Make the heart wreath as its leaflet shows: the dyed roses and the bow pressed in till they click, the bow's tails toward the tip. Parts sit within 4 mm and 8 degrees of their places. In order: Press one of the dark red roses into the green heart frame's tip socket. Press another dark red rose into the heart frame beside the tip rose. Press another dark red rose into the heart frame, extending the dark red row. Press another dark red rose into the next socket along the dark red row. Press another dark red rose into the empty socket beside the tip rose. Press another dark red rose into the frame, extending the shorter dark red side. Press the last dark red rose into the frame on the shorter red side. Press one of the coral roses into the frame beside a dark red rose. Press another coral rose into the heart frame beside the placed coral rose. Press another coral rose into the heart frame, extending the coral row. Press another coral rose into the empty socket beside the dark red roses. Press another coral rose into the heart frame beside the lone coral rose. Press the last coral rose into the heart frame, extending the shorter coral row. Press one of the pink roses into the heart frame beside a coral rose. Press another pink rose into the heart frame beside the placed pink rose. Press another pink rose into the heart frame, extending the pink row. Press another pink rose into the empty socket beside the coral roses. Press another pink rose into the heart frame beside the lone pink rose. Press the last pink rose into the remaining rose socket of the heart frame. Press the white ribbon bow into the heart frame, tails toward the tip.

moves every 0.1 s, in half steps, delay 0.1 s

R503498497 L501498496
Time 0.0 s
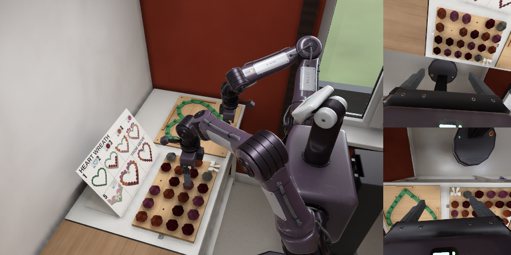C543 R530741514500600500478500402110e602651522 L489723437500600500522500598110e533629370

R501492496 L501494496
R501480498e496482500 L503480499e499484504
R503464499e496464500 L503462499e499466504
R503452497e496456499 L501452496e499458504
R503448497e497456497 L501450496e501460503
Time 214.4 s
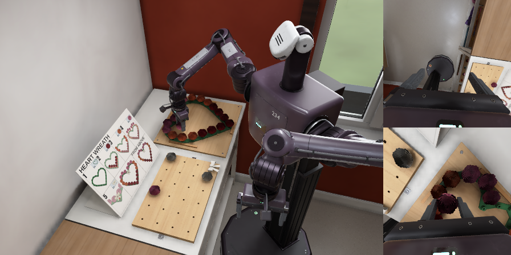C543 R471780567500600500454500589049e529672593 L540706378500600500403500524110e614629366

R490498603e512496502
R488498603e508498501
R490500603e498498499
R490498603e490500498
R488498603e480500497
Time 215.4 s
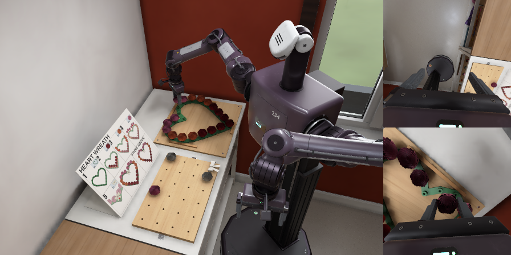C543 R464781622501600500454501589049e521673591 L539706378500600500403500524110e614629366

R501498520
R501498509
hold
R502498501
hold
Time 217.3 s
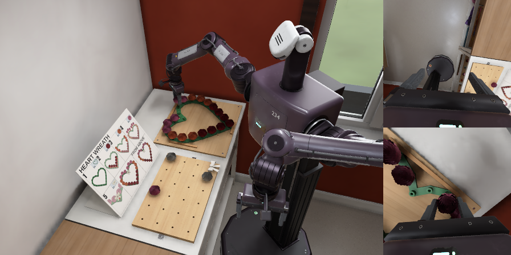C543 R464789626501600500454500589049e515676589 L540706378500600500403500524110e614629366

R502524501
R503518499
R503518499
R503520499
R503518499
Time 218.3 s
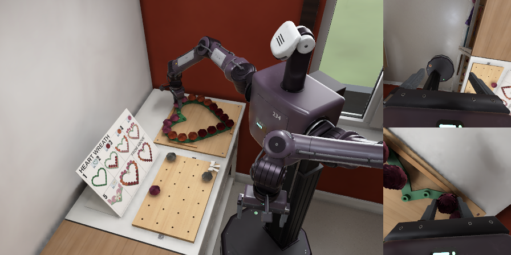C543 R464795626500600500454500589049e511679587 L540706377500600500403500524110e614629366

R503498499
hold
hold
R503492497
R503480499
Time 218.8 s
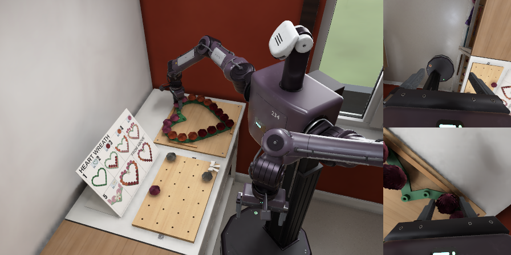C543 R464795626501600500454500589060e512678587 L540706378500600500403500524110e614629366

R501466498
R504444489
R505432470500502500500
R506448436500512500500
R505476403500522500500
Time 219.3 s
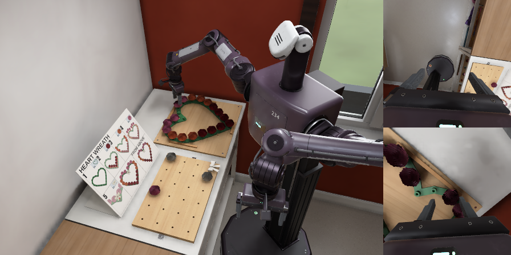C543 R465782619500600500458500591060e522672591 L540706378500600500403500524110e614629366

R504492390500528500500
R504498390500532500500e521504506
R501498391498532499500e514510503
R499500392498532499500e498514499
R499500392500532500500e488512498
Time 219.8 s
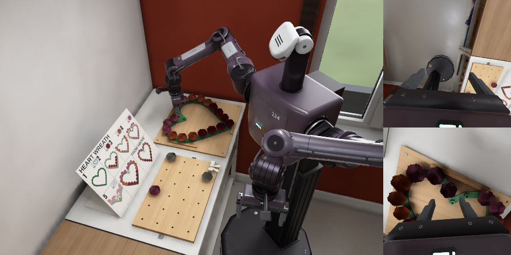C543 R465781589500600500486500599060e528673592 L540706378500600500403500524110e614631366

R496496389499532502500e480512497
R497500390498532499500e472516496
R494500393498534499500
R492500394500532500500
R490502393500532500500
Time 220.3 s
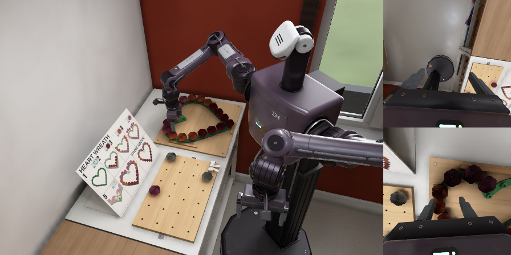C543 R462781558500600500517500599060e519676590 L540706378500600500403500524110e614629366

R489502391500532500500
R488500392500532500500
R485500394500532500500
R485502394500532500500
R483504393500534500500
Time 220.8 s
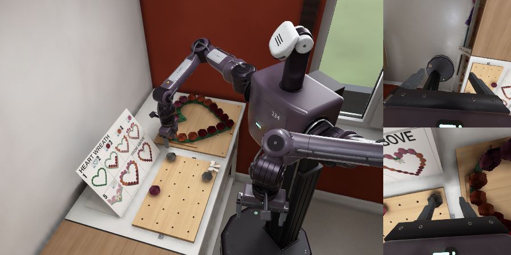C543 R458782528500600500546499589060e499680580 L540706378500600500403500524110e614629366

R481504394500534500500
R480504396499532502500
R478506395499532502500
R476506394500532500500
R476506396500532500500e445518408
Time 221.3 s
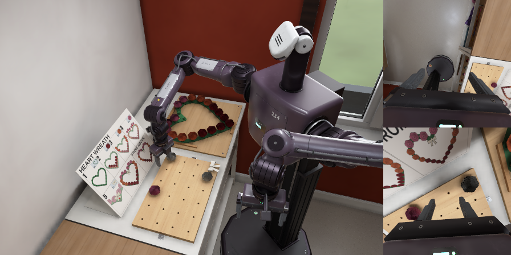C543 R451784499500600501571499570060e481686559 L540706377500600500403500524110e614629366

R473508397499532502500e453516405
R474508402499530502500e461514406
R477508416498526499500
R482506435500520500500
R490504460499512502500
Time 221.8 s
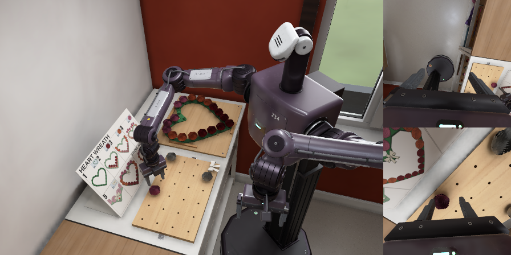C543 R444787474501600501587499549060e472690536 L540706377500600500403500524110e614630366

R495500481499506502500
R498500493
hold
R500500500
R500498500500502500500
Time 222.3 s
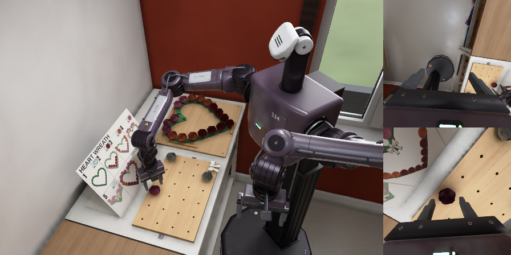C543 R443787471500600500589500546060e471690533 L540706377500600500403500524110e614630366

hold
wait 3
R501500503
R500500504
hold
hold
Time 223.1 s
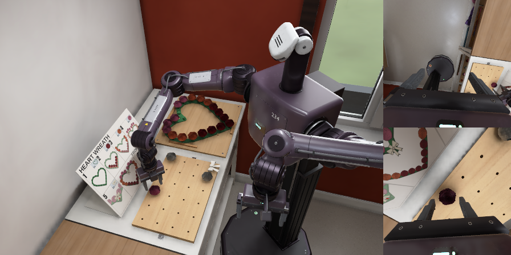C543 R443787471500600500589500546060e471690533 L540706377500600500403500524110e614630366

hold
R502510501
R504526501
R504536501
R502536501
R502530501
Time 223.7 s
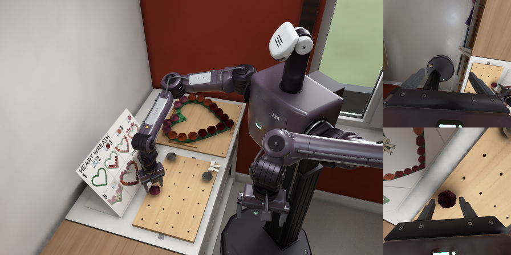C543 R443793471500600500589500546060e472694531 L540706377500600500403500524110e614630366

R502522501
R502510501
R502504501
hold
hold
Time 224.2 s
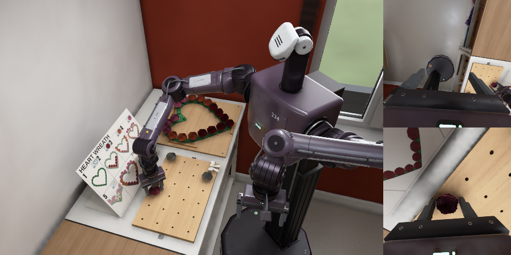C543 R443798471500600500589500546060e472695531 L540706377500600500403500524110e614630366

R502498501500500500475
hold
hold
hold
hold
hold
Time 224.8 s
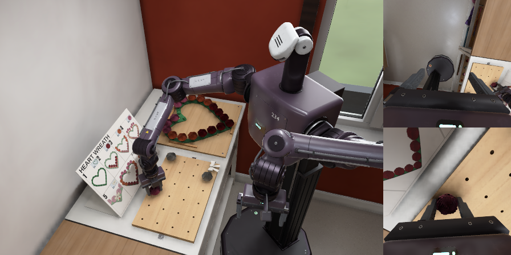C543 R443798471500600501589500546049e472695530 L540706377500600500403500524110e614630366

R502496501
R502482501
R503464503
R503438510
R507420520
R518434552
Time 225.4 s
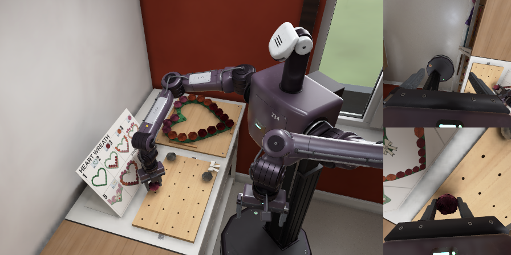C543 R443785473500600500589500546049e472690536 L540706377500600500403500524110e614630366

R530462584e523474584
R534482601e533480592
R534494605e539482588
R532500607
R529498603
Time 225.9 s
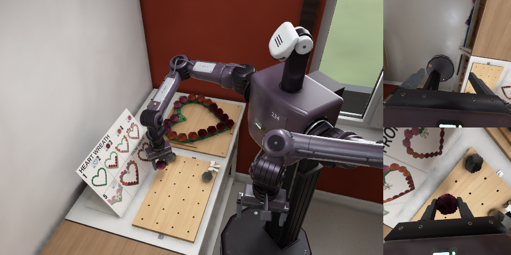C543 R452780500500600500589500546049e482684561 L540706378500600500403500524110e614630366

R528500605
R526500604
R526498604
R525498606
R521500607
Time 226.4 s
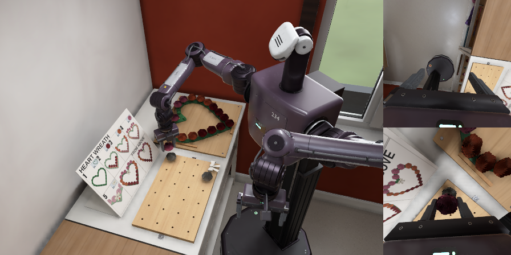C543 R459780529500600500589500546049e501680581 L540706378500600500403500524110e614630366

R519500606
R519498606
R519498606
R517498607
R514498608e551488518
